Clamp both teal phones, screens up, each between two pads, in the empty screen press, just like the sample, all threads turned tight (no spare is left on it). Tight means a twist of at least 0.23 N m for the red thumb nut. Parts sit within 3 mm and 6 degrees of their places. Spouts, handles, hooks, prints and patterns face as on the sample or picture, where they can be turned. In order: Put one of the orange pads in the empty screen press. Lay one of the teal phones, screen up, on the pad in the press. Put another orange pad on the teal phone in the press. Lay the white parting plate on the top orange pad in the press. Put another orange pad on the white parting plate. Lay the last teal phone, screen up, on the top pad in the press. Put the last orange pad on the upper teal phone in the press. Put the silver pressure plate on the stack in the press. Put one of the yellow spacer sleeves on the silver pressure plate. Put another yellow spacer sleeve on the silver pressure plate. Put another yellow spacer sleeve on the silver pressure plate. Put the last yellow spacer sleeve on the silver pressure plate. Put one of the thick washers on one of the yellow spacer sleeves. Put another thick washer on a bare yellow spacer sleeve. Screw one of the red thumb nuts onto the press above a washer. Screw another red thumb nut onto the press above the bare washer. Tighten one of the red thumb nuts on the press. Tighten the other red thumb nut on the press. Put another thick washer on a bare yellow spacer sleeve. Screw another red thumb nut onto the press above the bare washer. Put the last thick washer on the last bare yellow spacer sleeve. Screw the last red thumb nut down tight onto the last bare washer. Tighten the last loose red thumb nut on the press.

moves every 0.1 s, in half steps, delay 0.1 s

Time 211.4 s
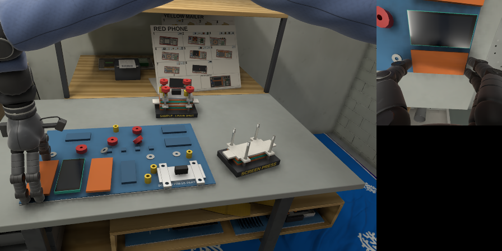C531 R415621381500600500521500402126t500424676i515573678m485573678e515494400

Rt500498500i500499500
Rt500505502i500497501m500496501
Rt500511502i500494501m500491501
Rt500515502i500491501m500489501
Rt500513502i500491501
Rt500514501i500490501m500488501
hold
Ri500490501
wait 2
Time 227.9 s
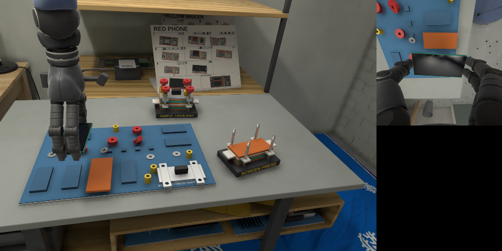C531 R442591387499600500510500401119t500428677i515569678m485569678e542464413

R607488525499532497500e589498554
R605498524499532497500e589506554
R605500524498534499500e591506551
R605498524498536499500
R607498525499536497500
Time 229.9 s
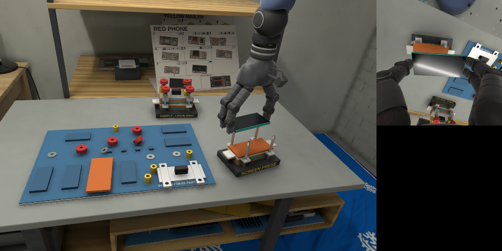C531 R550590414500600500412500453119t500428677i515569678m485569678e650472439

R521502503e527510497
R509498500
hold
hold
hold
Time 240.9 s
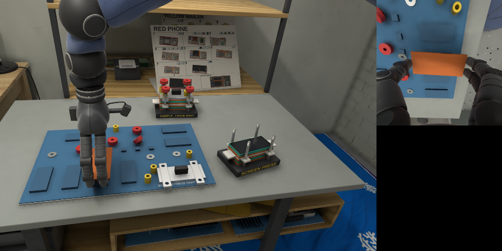C531 R451609387500600500518500402123t500425677i515571678m485571678e544474419

R549404511498522499500
R574428519500528500500
R594456525501534498500
R604476528499538497500e596490542
R608492528499538497500
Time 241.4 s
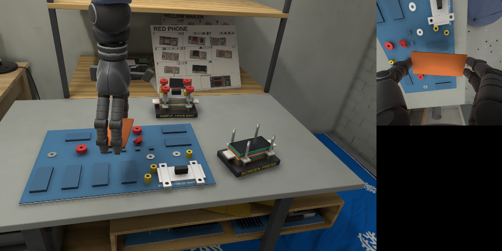C531 R466588392499600500497500400123t500425677i515571678m485571678e563461425

R609498526499540497500
R608498528498542499500e604512540
R610498529500542500500e607510534
R610498529501544498500e607510530
R608498528499544497500e606516527
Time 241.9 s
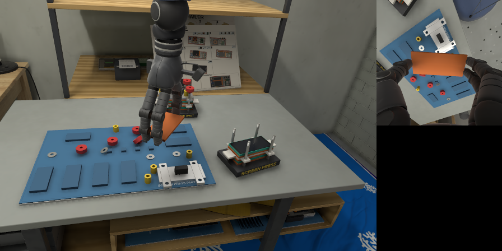C531 R495587400499600500461500408123t500425677i515571678m485571678e591462435

R606498527499542497500e609516522
R608498528499542497500e612514517
R608500528501540498500e615516511
R608502528500538500500e620520507
R606506527501536498500e619524504
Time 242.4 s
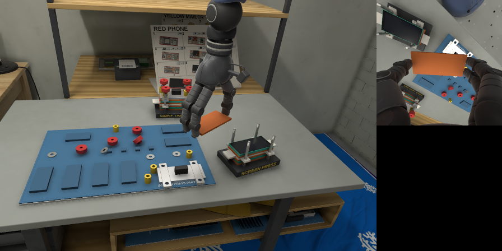C531 R524587408500600500429500430123t500425677i515571678m485571678e621465440

R600506526499534497500e610528500
R595510523499528497500e606530495
R579510519501522498500e591526493
R562508516501516498500e570524493
R541504509501510498500e546518496
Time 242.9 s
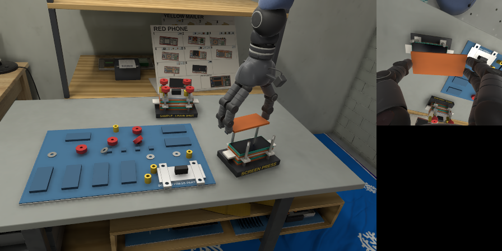C531 R549590414499600500412499452123t500425677i515571678m485571678e649471439

R523502504e529512498
R509500500501502498500e514506499
hold
hold
R499496497
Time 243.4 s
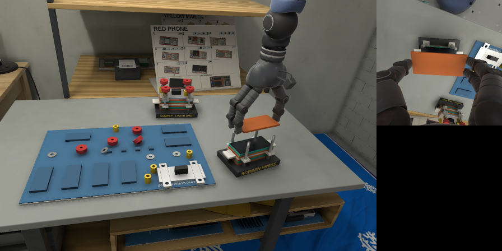C531 R556591416500600500410500456123t500425677i515571678m485571678e656474438

hold
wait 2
R502508497
R502520497
R501536498
R499548497
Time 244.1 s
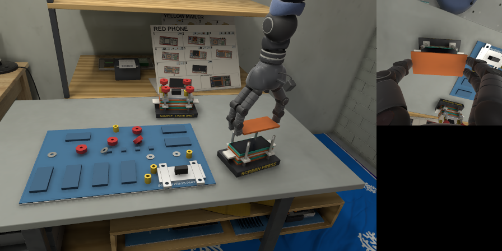C531 R556593416501600500410501456123t500425677i515571678m485571678e655475439

R499552497e496530511
R501548498e497528510
R501536498e501524507
R500526496e502520505
R500516496e503514504
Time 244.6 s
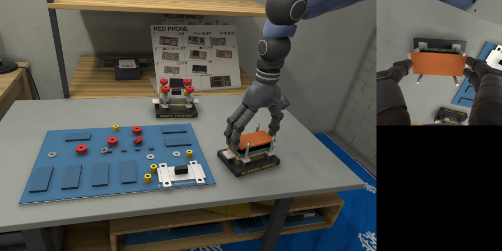C531 R556606416501600500410501456123t500425677i515571678m485571678e652481441

R500510496
hold
hold
hold
Rt500507501i500495500m500494500
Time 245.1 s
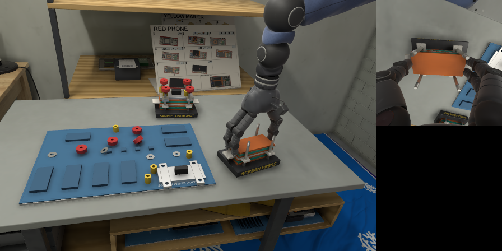C531 R556609416501600500410501456123t500425677i515571678m485571678e651483442

R499496497t500500499i500500501m500500501
R499494497t500499500i500502500m500502500
R499492497t500498500i500503500m500503500
R499492497t500496501i500503500m500503500
R499490497i500504500m500505500
R501482498
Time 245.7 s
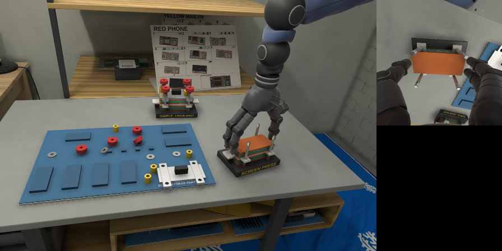C531 R556608416500600500410500456131t500421676i515575678m485575678e652482442

R501474498i500502500
R499476497t500501500
R499484497
hold
R499494497
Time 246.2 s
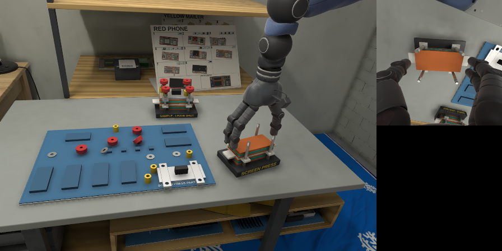C531 R556604416500600500410500456134t500421677i515577678m485577678e653481441

hold
hold
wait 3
R499486497t500509500i500493500m500492500
R497472496t500512500i500489500m500488500
R494448494t500511500i500489500m500488500e512474491
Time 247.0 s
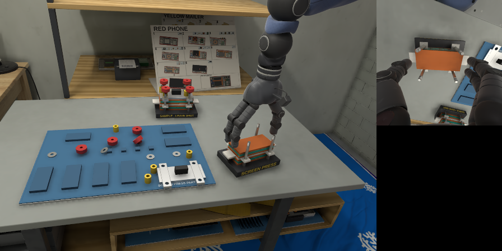C531 R556602416500600500410500456125t500426677i515573678m485573678e653480441

R487430490500498500500t500507500i500489500m500488500e505462487
R460430478500492500500t500504500i500489500m500488500e474456493
R432446466500484500500t500504500i500489500m500488500e434460500
R410470457501468498500t500506500i500489500m500488500e402464507
R403488453499454497500t500508500i500489500m500488500e389478509
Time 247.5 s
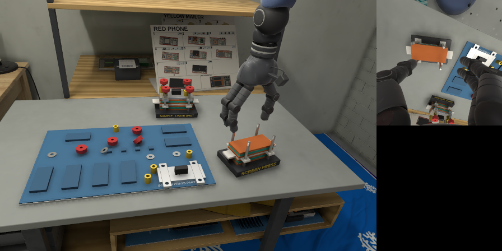C531 R546588412500600500414500449097t500436677i515556678m485554678e647470439

R401498452498442499500t500509500i500488500m500488500e387486506
R404498454499436502500t500509500i500488500m500488500e394486498
R405498452501430503500t500509500i500488500m500488500e394486493
R407504453499428502500t500511500i500488500m500488500e395492492
R418532459500430500500t500512500i500487500m500488500e401514497
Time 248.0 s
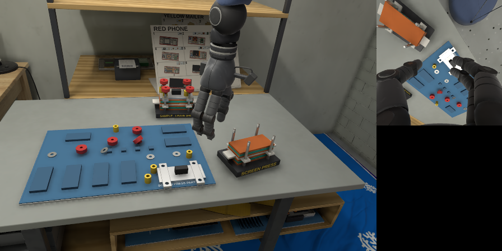C531 R520587400501600500455501411066t500449677i515539678m485536678e616463439

R435560468500432500500t500512500i500487500m500488500e414532502
R455578477499440502500t500512500i500494500m500495500e434544507
R472580484501450503500t500512500i500494500m500495500e451548509
R482570488501462503500t500513500e465546510
R487556490501472503500t500502499i500496499m500497499e474538506
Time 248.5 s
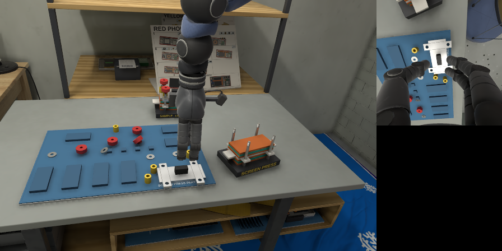C531 R506605394501600500508500400034t500468677i515525678m485524678e593470439

R490534494501484503500t500504498i500494498m500494498
R494518494500492500500t500502500i500498500m500499500
R499508497500496500500t500507499i500497499m500497499
Rt500510498i500495499m500495499
Rt500501501i500502501m500502501
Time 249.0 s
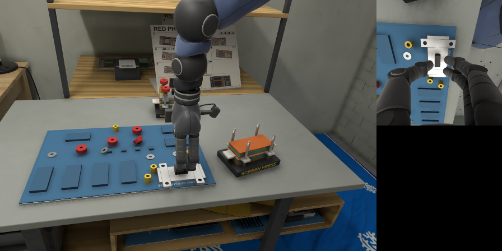C531 R505612393501600500520500402021t500476676i515520677m485520677e587475439

hold
Ri500504501
Ri500502500
Rm500501500
R499498497
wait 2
R498506499500496500500
R499516502500494500500
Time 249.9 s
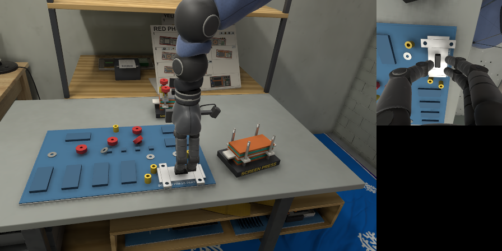C531 R505612393500600500519500402024t500476677i515522678m485522678e588475439

R499522502
R500522500
R499518497
R500512496
hold
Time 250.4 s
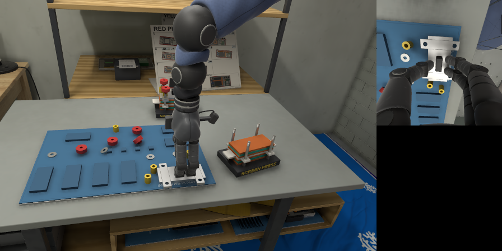C531 R505618394500600500522499402024t500476677i515522678m485522678e587479440

hold
hold
Rt500506500i500495500m500495500
hold
Rt500506500i500495500m500495500
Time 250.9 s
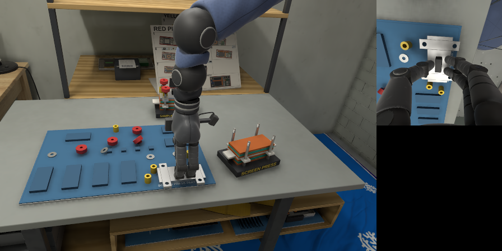C531 R505618393500600500522500402019t500479677i515520678m485520678e586480441

R499498497t500500499i500495500m500494500
Ri500495500m500494500
Rt500506498i500497499m500497499
Rt500515495i500494497m500494497
Rt500522492i500489495m500490495
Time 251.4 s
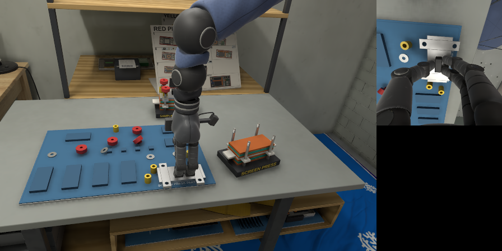C531 R505618393500600500522500402013t500481677i515516678m485516679e586480440

Rt500520491i500487494m500486494
Ri500485494m500485494
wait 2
R501492498t500518492
R503482499
R505462498
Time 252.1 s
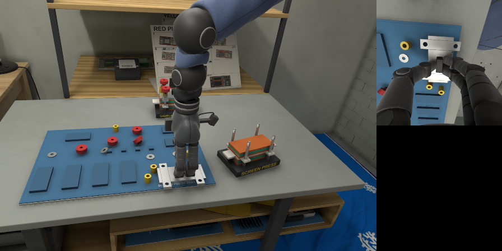C531 R505618393500600500522500402010t500484676i515516678m485516678e587480441

R510444499e524464495
R516420500e535446490
R520402502500496500500e548438488
R532396509500492500500e566440489
R544404515501490498500e577446490
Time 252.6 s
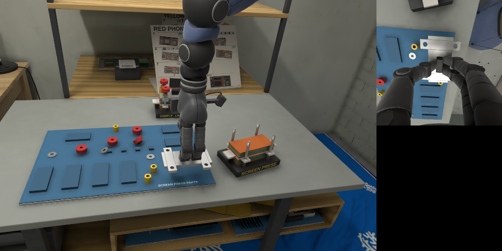C531 R508602394500600500523500403010t500484676i515516678m485516678e595468439

R567432528501488498500e593466497
R583462540501486498500e607488505
R594488545498486499500e617506508
R595502548498486499500e615516507
R592508544501486498500e605522504
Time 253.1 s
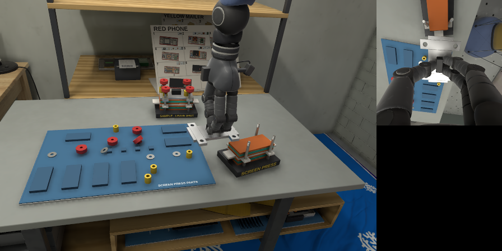C531 R526587402499600500534500406010t500484676i515516678m485516678e620460438

R584510538501488498500e596522501
R570512527501490498500
R553508520501494498500
R536506513
R521502507501498498500
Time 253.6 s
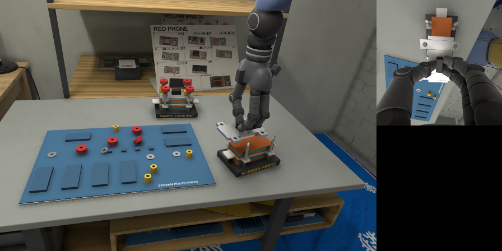C531 R546591412500600500543500410010t500484676i515516678m485516678e644465438

R508500502
R503496499
hold
hold
hold
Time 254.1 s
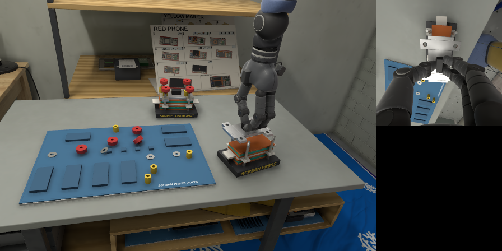C531 R550591414500600500544500410010t500484676i515516678m485516678e647466438

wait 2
R509498500
R519498506
R529500509t500518493m500484493
R531502510e542510494
R521504507
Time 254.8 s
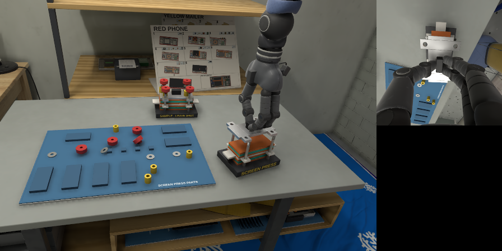C531 R554592415500600500544500410010t500484676i515516678m485516678e652468437

R510506503
hold
R499500497
hold
hold
R499498497
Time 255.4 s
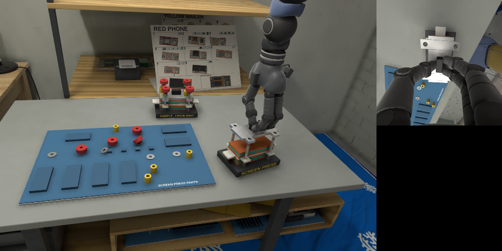C531 R556593416500600500544500410010t500484676i515516678m485516678e654469437

R499502497
R499506497
R499508497
R499508497
R501506498
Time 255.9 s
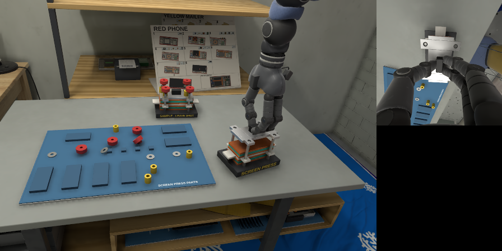C531 R556595416500600500544500410010t500484676i515516678m485516678e654470437

R501506498
R500508496
R500508496
R499508497
R499508497
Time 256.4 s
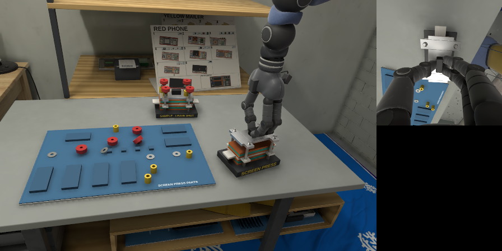C531 R556598416500600500544500410010t500484676i515516678m485516678e654472438

R499508497
R499506497
R499506497
R499506497
R501508498
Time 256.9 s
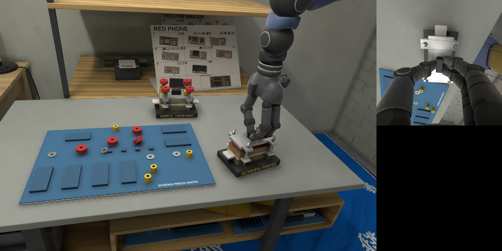C531 R556601416500600500544500410010t500484676i515516678m485516678e653473439

R502508497
R500508496
R499506497
R499506497
hold
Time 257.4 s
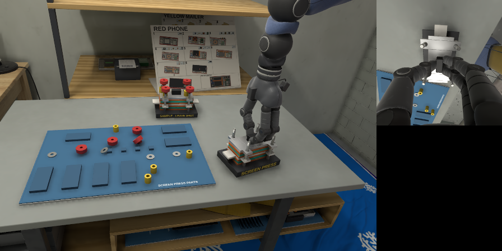C531 R556604416500600500544500410010t500484676i515516678m485516678e652475440

R499500497
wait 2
Rt500513494i500488495m500488495
R499498497t500505499i500496499m500496499
Rt500499500i500501500m500501500e501498498
R499496497t500498500i500502500m500502500
R499494497t500497500i500503500m500503500
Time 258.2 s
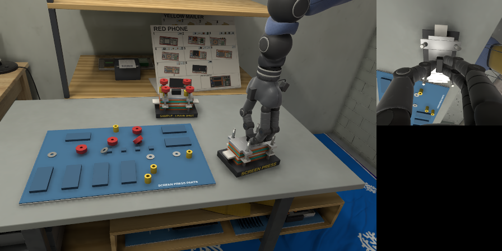C531 R556604417500600500544500410013t500482677i515518678m485518678e652475440

R500490496t500496500i500504500m500504500
R500480496t500495500i500504500m500504500
R499472497i500502500
R499476497i500501500
R499484497
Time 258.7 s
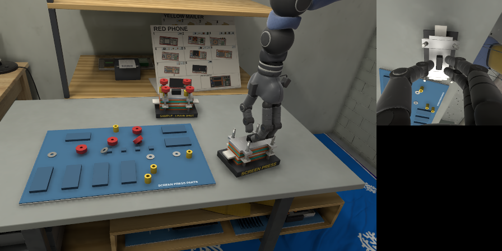C531 R556600416500600500544500410024t500476677i515522678m485522678e653473439

hold
hold
hold
R499484497t500503499i500498499m500498499
R495470497t500507497i500495498m500494498
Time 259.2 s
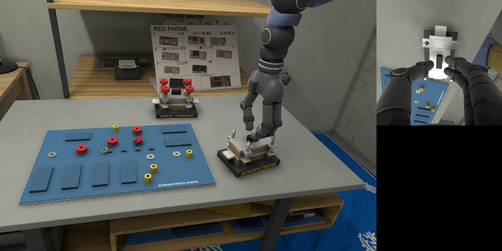C531 R556599416500600500544500410024t500476677i515522678m485523678e653472438

R480450496t500503499i500498499m500497499e493472492
R457442495500498500500t500506498i500495499m500495499e473462492
R426452493t500510497i500492498m500493498e436464499
R404476492t500497501i500502501m500502501e408478508
R391490494500498500500e394486510
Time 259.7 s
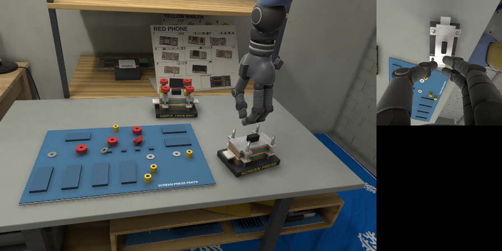C531 R545588416500600500544500410006t500486673i515515676m485515676e646464437

R390496496t500492503e393492507
R393496495502498501500e395496503
R396502493501496503500e402498500
R410526493e411516503
R429552495501496503500
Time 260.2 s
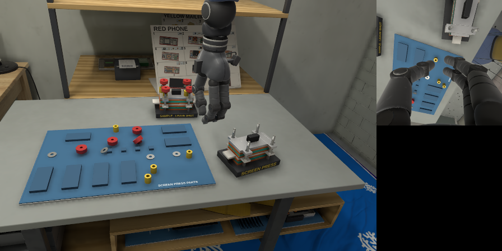C531 R517588415501600500547500412020t500478677i515520678m485520678e617460438

R460576498
R488584498
R502576497502498501500
R504560497e489536512
R499538497
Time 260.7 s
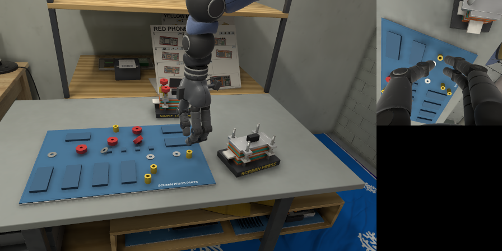C531 R510607415501600500549500413020t500478677i515520678m485520678e603472441

R499520497
R501508498
hold
hold
R499498497
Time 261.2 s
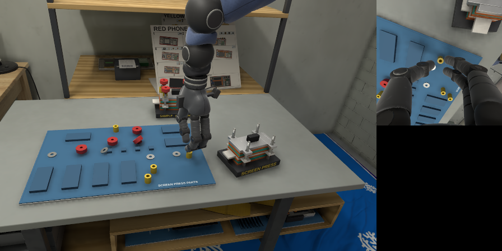C531 R510612415500600500549500413020t500478677i515520678m485520678e601475442

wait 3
R501508498
R502522497
R500530496
R499530497
R498524499500500500500
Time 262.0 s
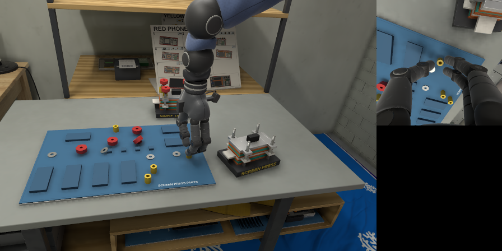C531 R510616415500600500549500413020t500478677i515520678m485520678e600478443

R501514498
R500506496
hold
hold
hold
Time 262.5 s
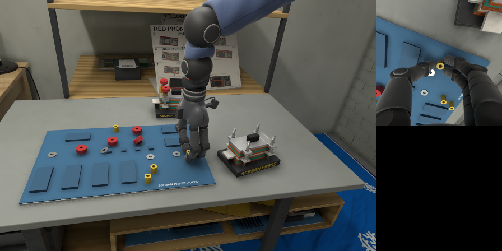C531 R510620415500600500549500413020t500478677i515520678m485520678e599481443

Rt500505500i500496500m500496500
hold
Rt500505500i500496500m500496500
Rt500505500i500496500m500496500
Rt500505500i500496500m500496500
Rt500505500i500496500m500496500
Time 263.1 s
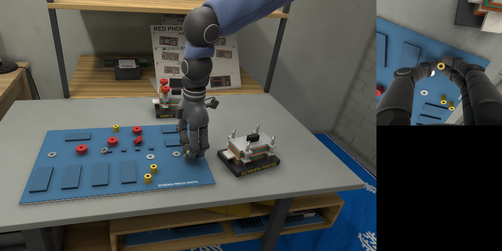C531 R510620415500600500549500413008t500485677i515516678m485515678e600481443

Rt500501500i500501500m500499500
Rt500503498i500498499m500498499
R501498498t500507497i500495498m500495498
Rt500509496i500493497m500494497
hold
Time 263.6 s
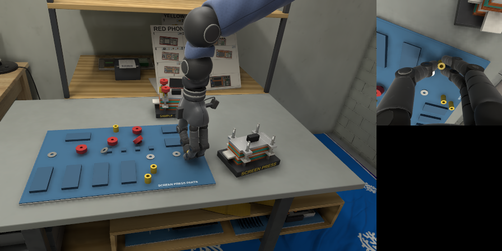C531 R510620415500600500549500413005t500487676i515515678m485514678e600481443

Ri500493498m500493498
Rm500494498
hold
hold
R499490497
